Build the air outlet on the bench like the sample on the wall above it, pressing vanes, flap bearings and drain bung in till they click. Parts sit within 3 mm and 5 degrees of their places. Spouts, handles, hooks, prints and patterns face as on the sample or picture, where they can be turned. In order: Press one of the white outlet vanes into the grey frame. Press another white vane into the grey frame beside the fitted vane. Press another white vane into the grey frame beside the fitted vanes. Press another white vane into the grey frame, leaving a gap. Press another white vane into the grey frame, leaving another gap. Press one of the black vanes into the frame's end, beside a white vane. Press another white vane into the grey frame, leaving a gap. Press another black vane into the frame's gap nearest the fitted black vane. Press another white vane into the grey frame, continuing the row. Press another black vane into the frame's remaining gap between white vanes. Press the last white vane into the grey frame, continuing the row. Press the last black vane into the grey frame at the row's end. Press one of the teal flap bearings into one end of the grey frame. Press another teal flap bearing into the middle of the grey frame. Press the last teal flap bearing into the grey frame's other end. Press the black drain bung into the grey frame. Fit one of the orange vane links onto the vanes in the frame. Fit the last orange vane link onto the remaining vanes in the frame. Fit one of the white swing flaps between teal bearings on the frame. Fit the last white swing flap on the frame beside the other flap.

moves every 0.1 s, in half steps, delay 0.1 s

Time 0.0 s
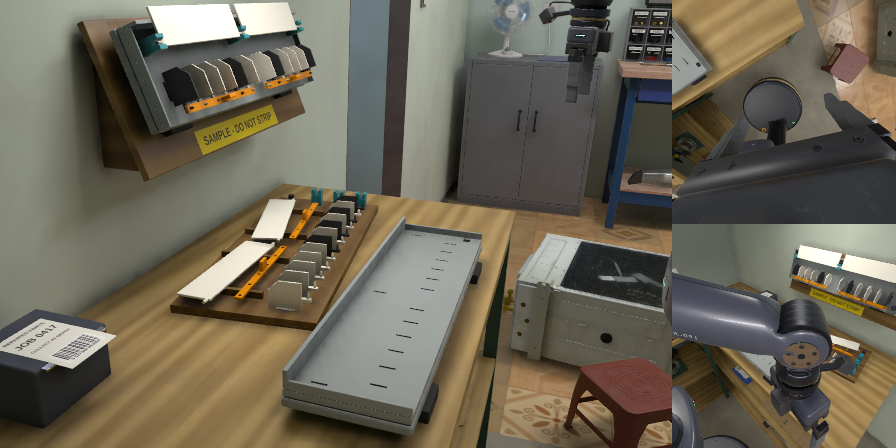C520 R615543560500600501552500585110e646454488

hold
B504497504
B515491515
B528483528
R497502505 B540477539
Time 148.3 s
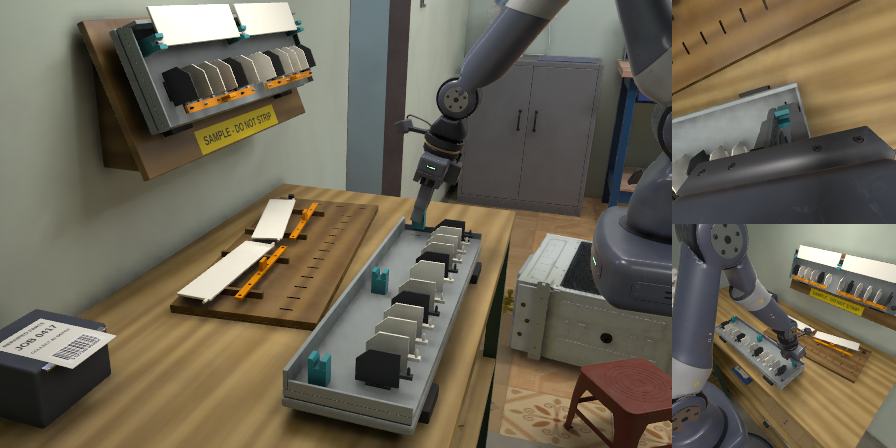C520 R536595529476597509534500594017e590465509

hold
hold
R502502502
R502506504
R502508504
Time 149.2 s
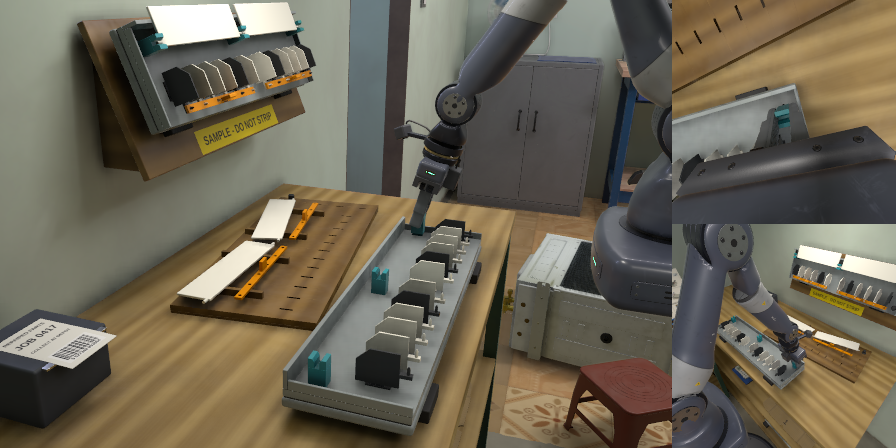C520 R536598530476597509534500594017e588467510

R502512500
R502510500
R502514500
R502520500498500498500
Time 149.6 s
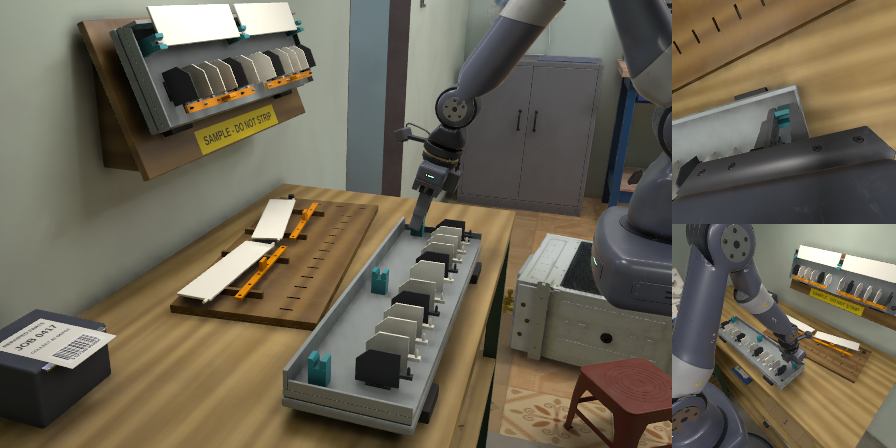C520 R536599530475596509534500594017e587468511

R502524500
R502528500
R502532500
R502538500
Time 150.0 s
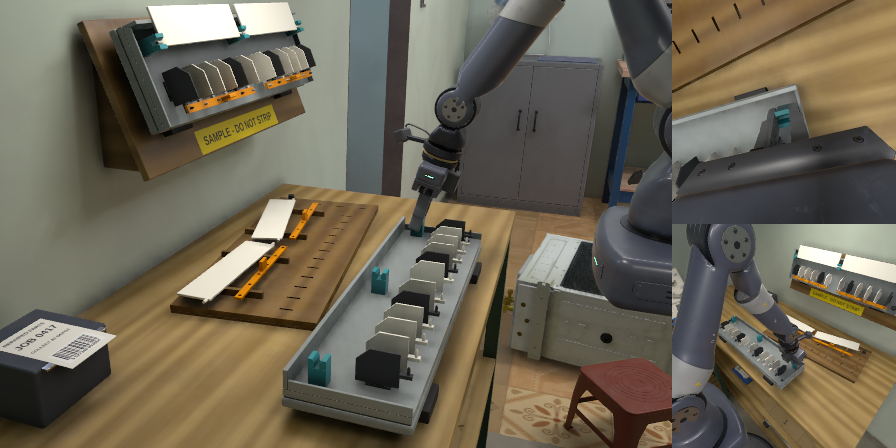C520 R536599530475596509534500594017e586468511

R500502502
hold
R502500500500500500500
hold
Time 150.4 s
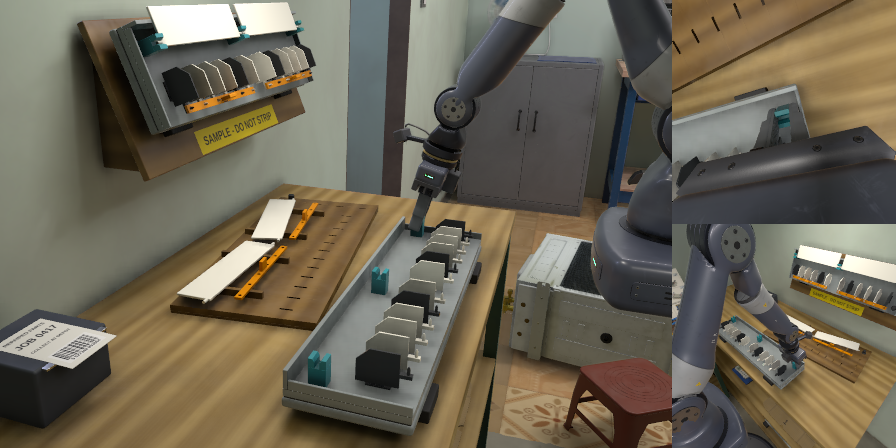C520 R536599530475596509534500594017e587468511

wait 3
R504498500
hold
hold
R504498500500500498515
hold
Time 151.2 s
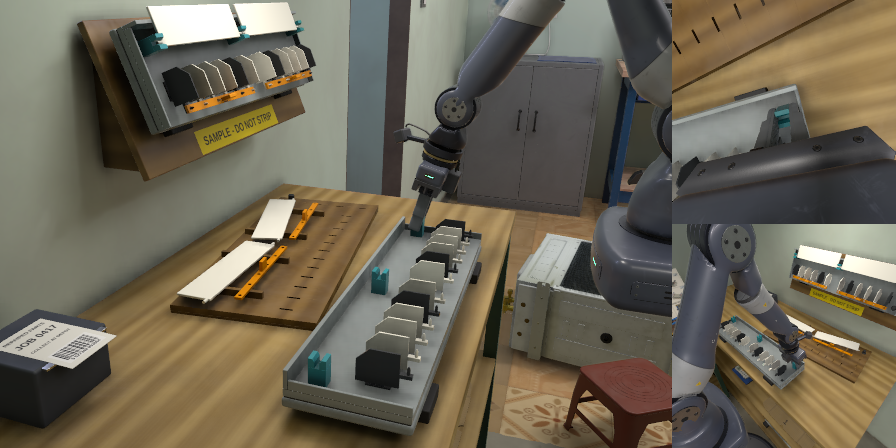C520 R536599530475597509534500594019e587468511

hold
R500494500
R500474500
R498452504
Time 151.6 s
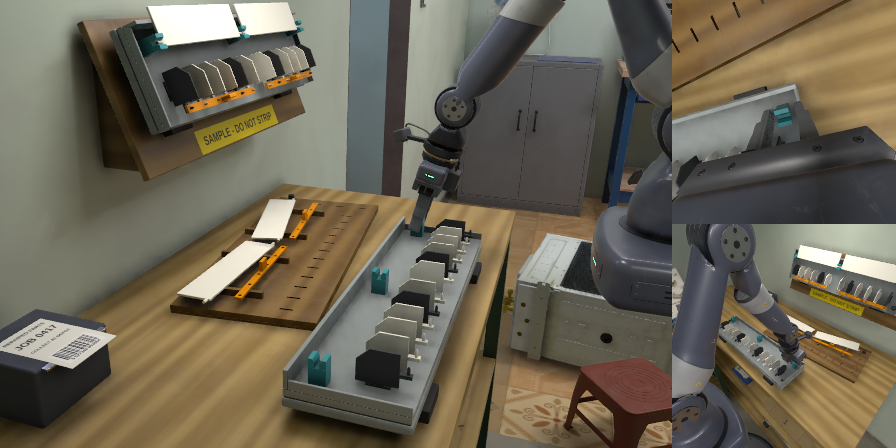C520 R536598530476597509534500594032e589466510

R485440519
R468438538500500502500
R445456563502502504500
R426478580504504506500
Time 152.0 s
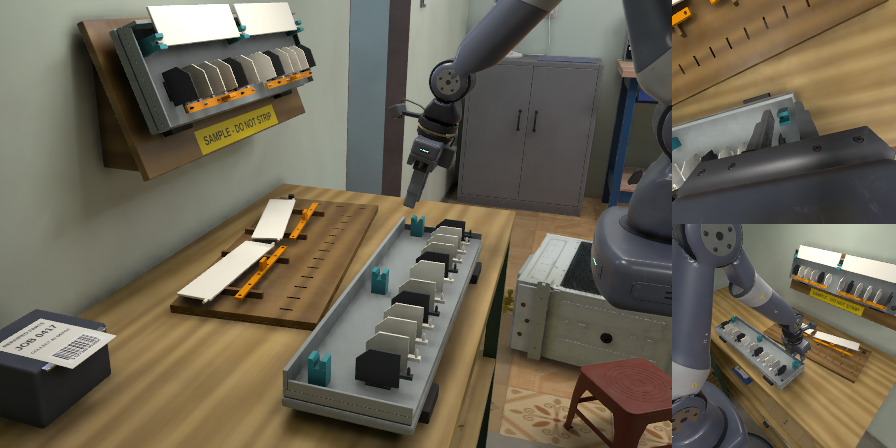C520 R531585535475596509534500594032e594464510

R415492592503506510500
R417498594505506512500
R419500592507506514500
R417500594509508516500
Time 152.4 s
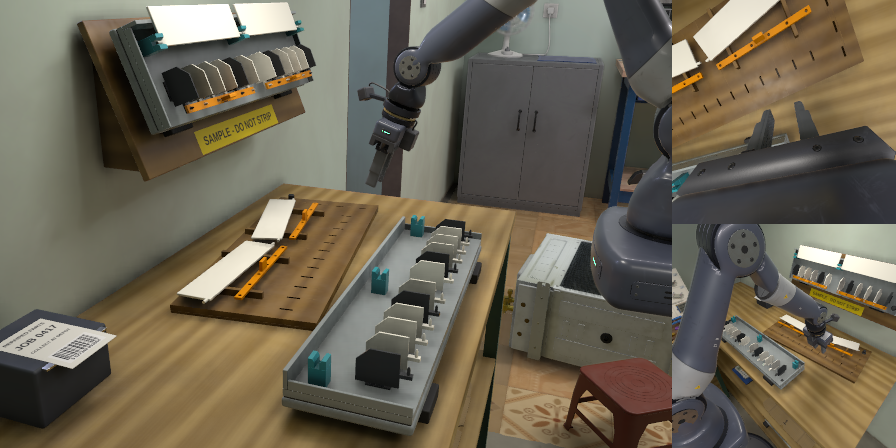C520 R513584555469594513538500592032e585472520

R417500594509508516500
R417500590507508516500
R415500592507508516500
R417502592507508516500
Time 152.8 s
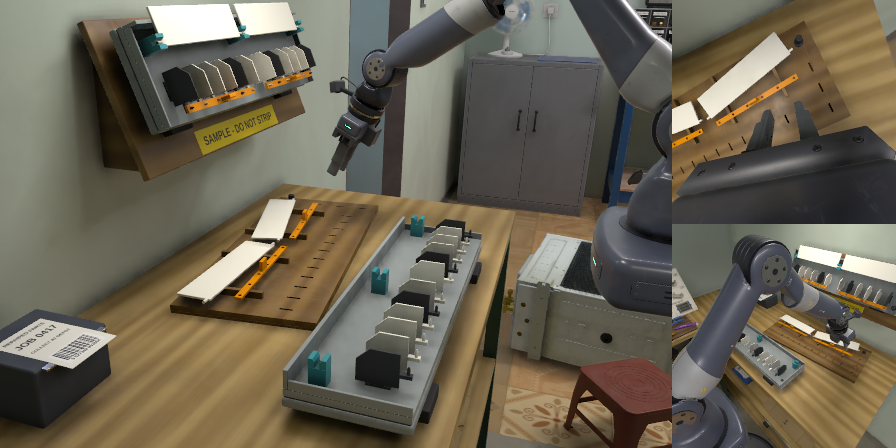C520 R497584573461590520543499590032e578481527

R419512590505506512500
R426526584504504508500
R445550565502502506500
R466568542
